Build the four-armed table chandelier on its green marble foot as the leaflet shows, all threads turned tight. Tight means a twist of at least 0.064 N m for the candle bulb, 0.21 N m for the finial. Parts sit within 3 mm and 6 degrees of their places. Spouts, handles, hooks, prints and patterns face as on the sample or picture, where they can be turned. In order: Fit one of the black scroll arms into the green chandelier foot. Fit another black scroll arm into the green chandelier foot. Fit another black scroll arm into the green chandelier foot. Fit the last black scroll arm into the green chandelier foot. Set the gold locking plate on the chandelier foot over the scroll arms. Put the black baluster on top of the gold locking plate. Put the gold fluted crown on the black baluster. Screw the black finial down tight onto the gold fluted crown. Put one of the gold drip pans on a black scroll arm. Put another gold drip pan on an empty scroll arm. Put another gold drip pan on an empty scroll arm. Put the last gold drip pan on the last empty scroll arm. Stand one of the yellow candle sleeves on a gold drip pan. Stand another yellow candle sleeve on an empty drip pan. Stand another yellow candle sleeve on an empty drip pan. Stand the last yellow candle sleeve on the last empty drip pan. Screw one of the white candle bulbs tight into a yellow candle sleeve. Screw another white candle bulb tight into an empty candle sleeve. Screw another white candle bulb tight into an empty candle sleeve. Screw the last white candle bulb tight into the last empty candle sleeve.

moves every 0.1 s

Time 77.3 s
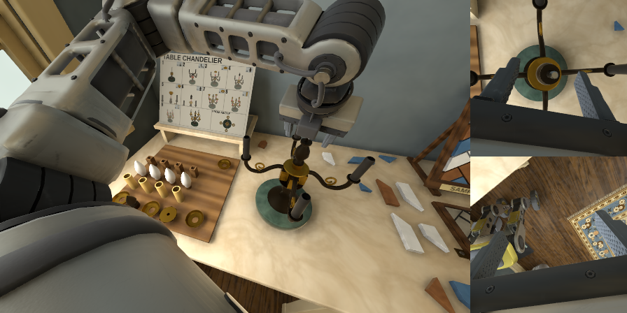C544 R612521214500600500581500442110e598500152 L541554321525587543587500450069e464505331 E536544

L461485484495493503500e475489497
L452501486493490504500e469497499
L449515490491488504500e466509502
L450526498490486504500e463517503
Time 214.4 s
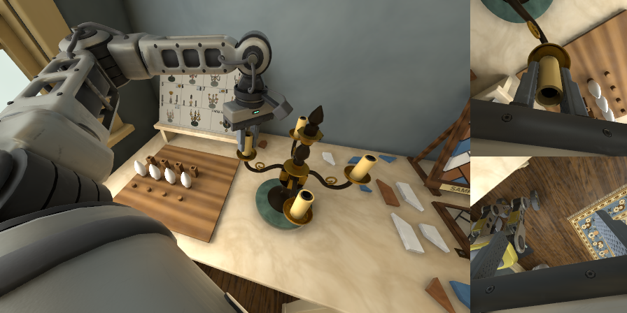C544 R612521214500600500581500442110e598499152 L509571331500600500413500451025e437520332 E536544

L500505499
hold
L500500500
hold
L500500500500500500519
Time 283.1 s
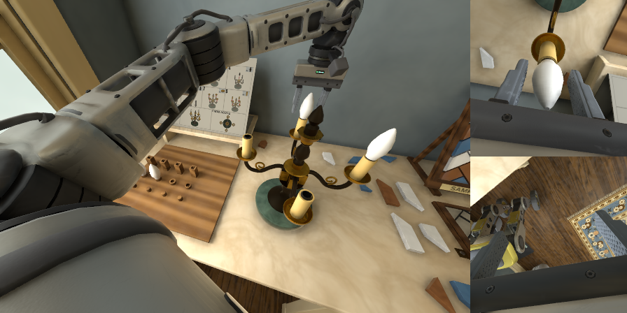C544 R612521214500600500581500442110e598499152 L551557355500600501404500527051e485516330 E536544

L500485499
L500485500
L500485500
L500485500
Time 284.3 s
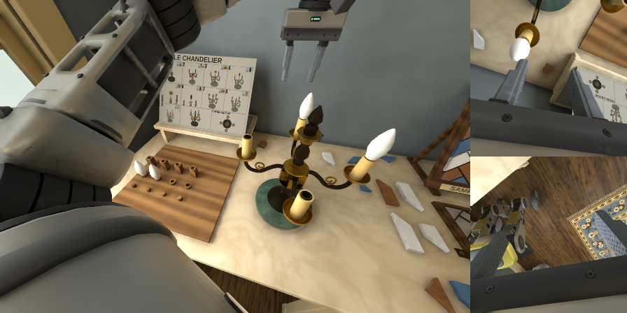C544 R612521214500600500581500442110e598499152 L536534353500600502400500507051e475502329 E536544

L448509496499476500500e443501509
L450515496499474500500
L451519496499472500500
L451521496499471500500
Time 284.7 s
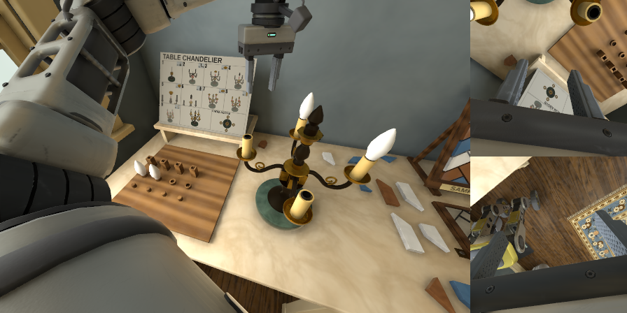C544 R612521214500600500581500442110e598499152 L517540351500600501404501472051e450505331 E536544

L452524497500470501500
L455526497500469501500
L456527497499468500500
L455528498499467500500
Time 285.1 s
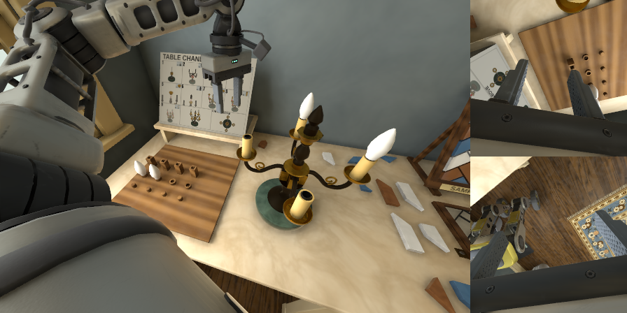C544 R612521214500600500581500442110e598499152 L494553349500600501432500426051e429513328 E536544

L456529497499467500500
L456529497500467500500
L456528498500468500500
L456527498500468500500
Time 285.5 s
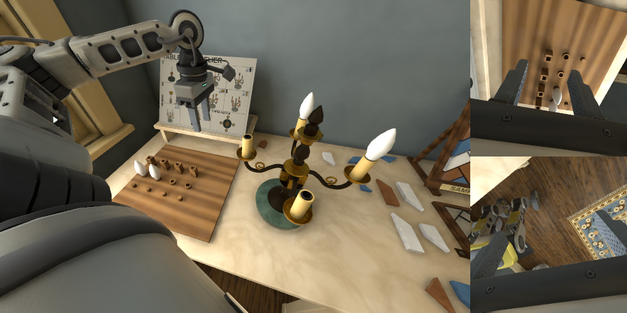C544 R612521214500600500581500442110e598499152 L474566348500600500476500403051e412523319 E536544

L455527498500468501500
L455526498499469501500
L455526498499470500500
L455526498500471500500
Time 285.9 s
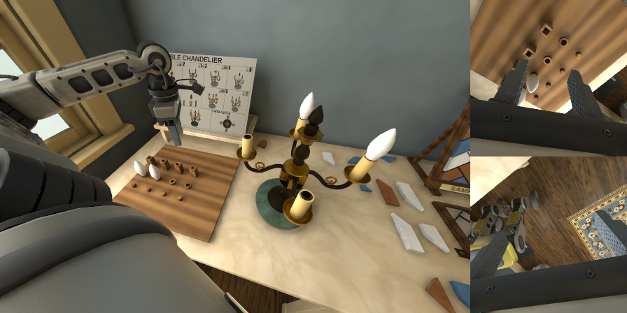C544 R612521214500600500581500442110e598499152 L454578346500600500524499403051e398533306 E536544

L454527498500473500500e479520465
L455527498500475500500e481519464
L457528498501476500500e486516467
L458530498500478501500e489511471
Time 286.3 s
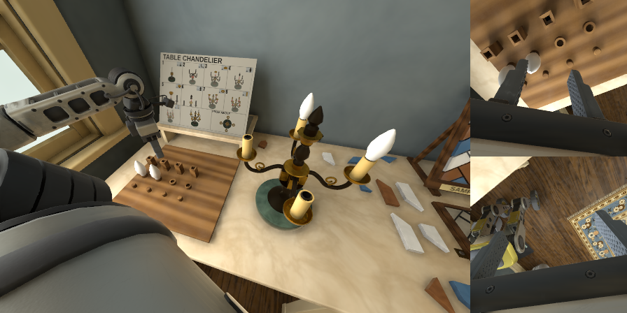C544 R612521214500600500581500442110e598499152 L434590345501600500559500419051e390541290 E536544

L462529498500482501500e492509475
L474524499500489500500
L487517500500495500500
L495509500
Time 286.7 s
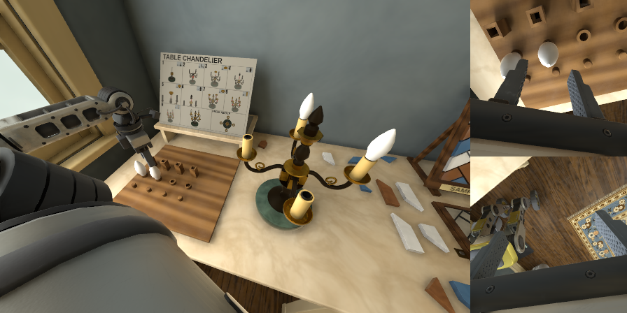C544 R612521214500600500581500442110e598499152 L424600345500600500570499429051e388544282 E536544

hold
hold
L500505500
L500512500501500500500
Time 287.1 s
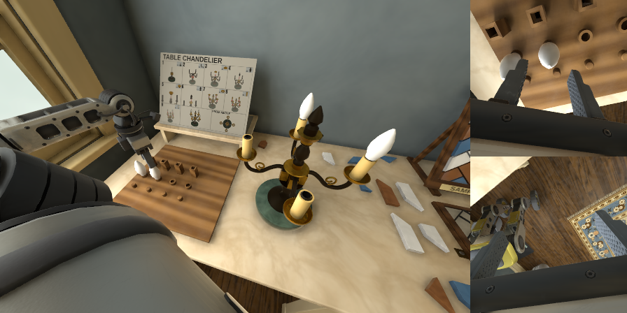C544 R612521214500600500581500442110e598499152 L424602345500600500570500429051e388543282 E536544

L500519500
L500524499e501502502
L500527500e501501503
L500527501e502499506
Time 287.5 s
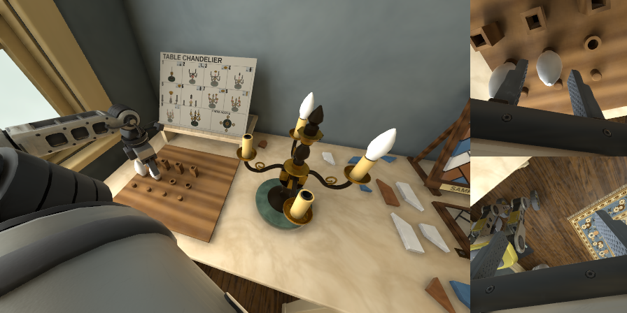C544 R612521214500600500581500442110e598499152 L424612344500600500570500429051e388544283 E536544

L500524500e502499506
L500520500e502497507
L501515500e501494506
L500510500e501494505
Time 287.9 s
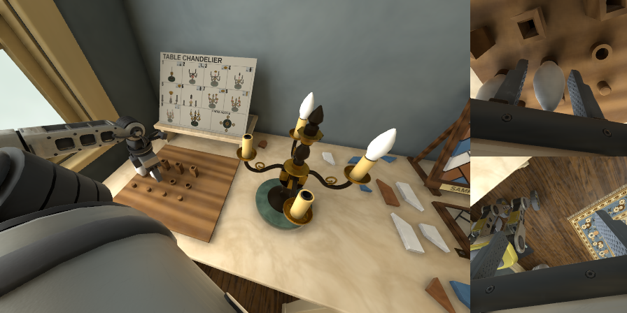C544 R612521214500600500581500442110e598499152 L424620344500600500570500429051e389542286 E536544

L500505500
hold
hold
hold
L500500500500500500477
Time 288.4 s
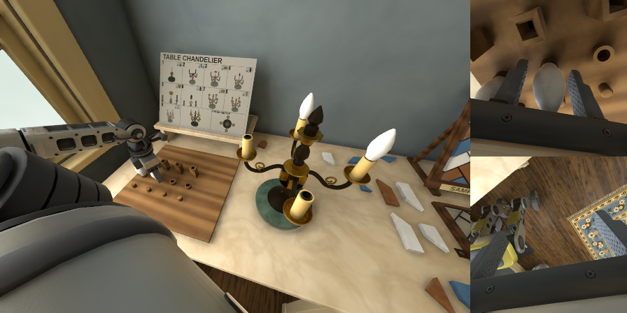C544 R612521214500600500581500442110e598499152 L424622345500600501570500429051e389541287 E536544

hold
hold
hold
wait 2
L500494500
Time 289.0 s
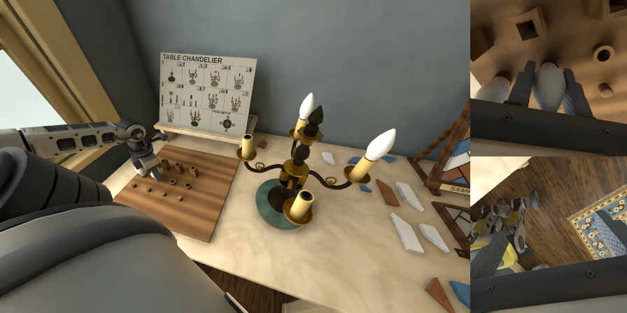C544 R612521214500600500581500442110e598499152 L424621345500600501570500429033e389541287 E536544

L500489500
L500487499
L501485499
L506480497
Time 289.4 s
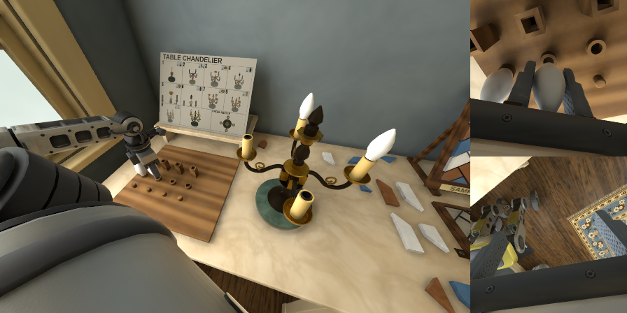C544 R612521214500600500581500442110e598499152 L425615344500600501570500429033e388541285 E536544

L512476494500499500500
L521472489500496501500e500502499
L530469484500492500500e501504501
L535468481500490500500
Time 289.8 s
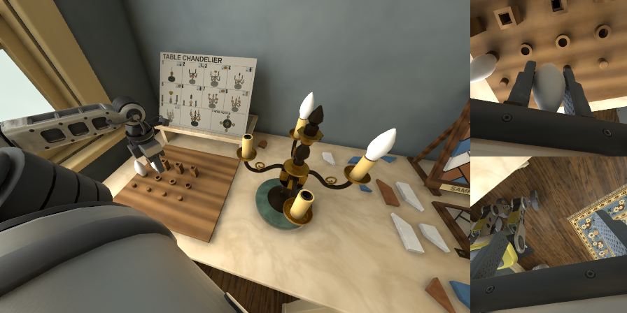C544 R612521214500600500581500442110e598499152 L434603340500600501575501433033e388541283 E536544

L537470479499489500500
L538471479499487500500
L538471480499486500500
L538472479500485499500
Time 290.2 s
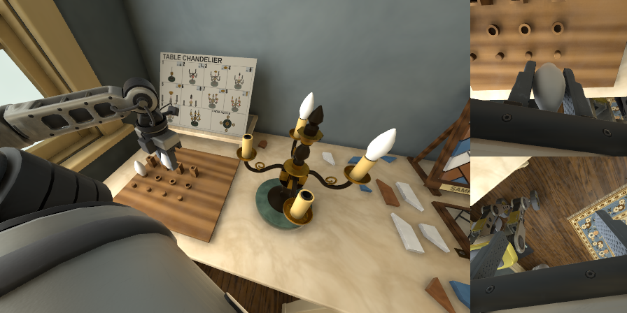C544 R612521214500600500581500442110e598499152 L452588330499600501587501451033e390539291 E536544

L538472479500485499500
L539472479499484500500
L539471480499483500500
L538471480500483500500
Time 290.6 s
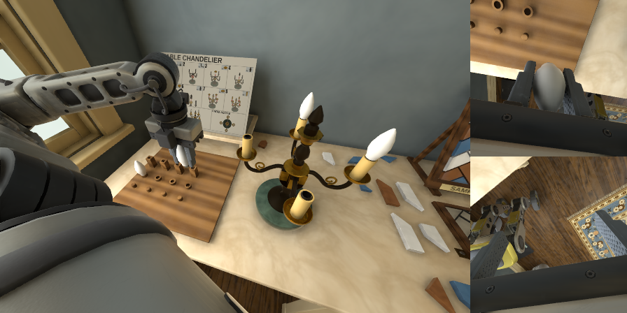C544 R612521214500600500581500442110e598499152 L470576321499600501597501474033e398533306 E536544

L538470480500483499500
L537470480499483499500e536470531
L537469480499483499500e539466527
L537469480500483500500e541464523
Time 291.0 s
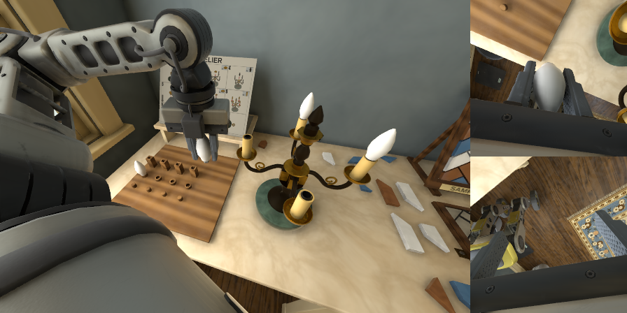C544 R612521214500600500581500442110e598499152 L486562312499600501600501499033e414520320 E536544

L538470480500483500500e543463518
L538471480499483499500
L539473479499484499500
L541478478500485500500
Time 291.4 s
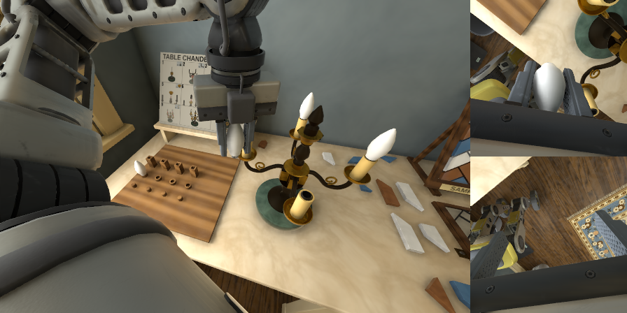C544 R612521214500600500581500442110e598499152 L504549303499600500597501524033e434504327 E536544

L543482477500486500500
L545487476500487499500
L545493475500488499500e549476491
L543501476500489499500e548481489
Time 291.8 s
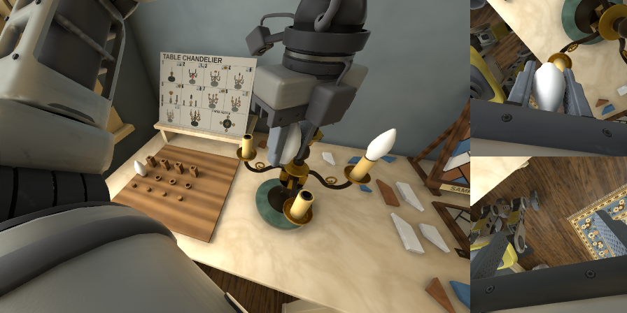C544 R612521214500600500581500442110e598499152 L523545292499600500591501542033e457492325 E536544

L539508478500490499500e543489489
L526513486499494499500e530497493
L512514494499498500500e515502499
L504509499
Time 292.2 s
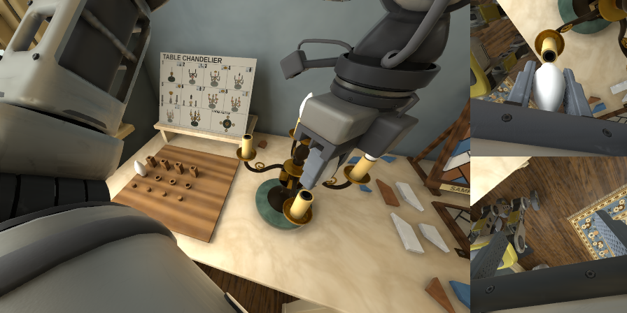C544 R612521214500600500581500442110e598499152 L533550287499600500587501549033e471489322 E536544

hold
hold
hold
L499505500501500500500
L499511501
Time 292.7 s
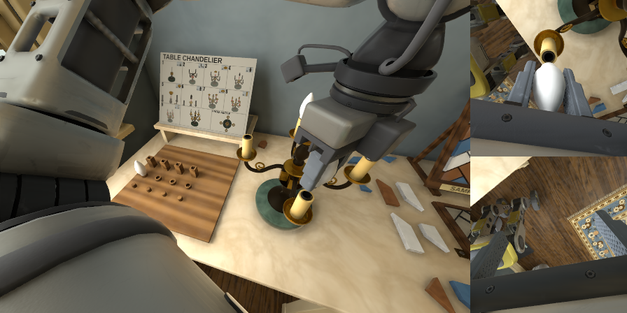C544 R612521214500600500581500442110e598499152 L533551287499600500587501549033e471490322 E536544

L499514501
L500514501
L500511500
L500507500501500499500
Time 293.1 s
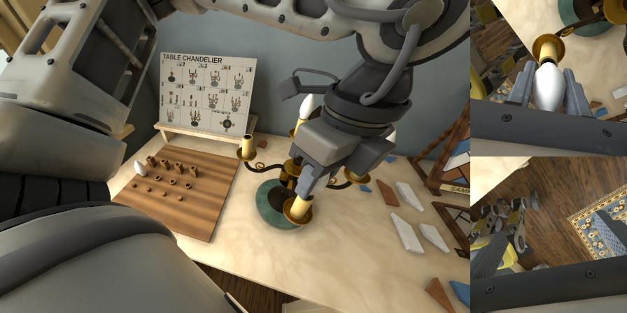C544 R612521214500600500581500442110e598499152 L533557287499600500587501549033e472492324 E536544

L500504500
hold
hold
L500500500500522501500
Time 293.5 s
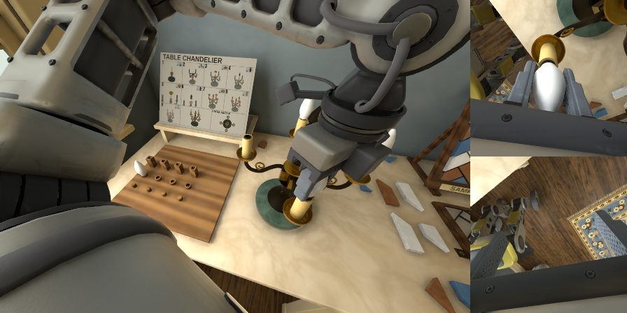C544 R612521214500600500581500442110e598499152 L533558287500600501587499549033e472492324 E536544

L500500500500544501500
L500500500500552501500
L500500500500553501500
L500500500500554501500
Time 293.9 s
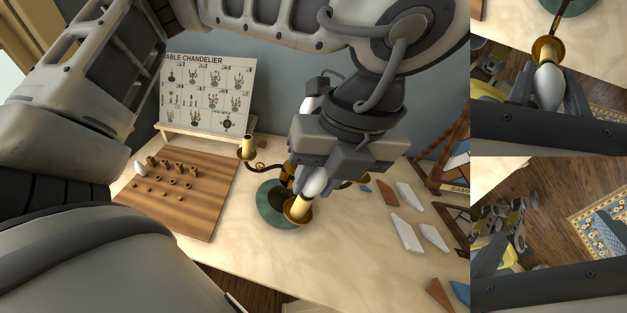C544 R612521214500600500581500442110e598499152 L533558287500600502597500478033e474498327 E536544

L500500500500554501500
L500500500500554502500
L500500500500554501500e504511503
L500500500500554501500
